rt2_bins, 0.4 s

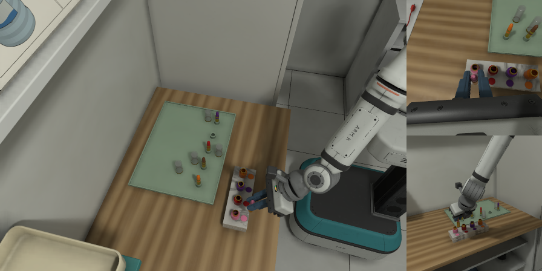R 494 485 891, 63 15 -76, 23 -97 -1, 13. Camera 513 875 1713, 18 -57 -80, -96 -28 -1

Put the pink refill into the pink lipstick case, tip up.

0 152 133 125 128 128 128 255
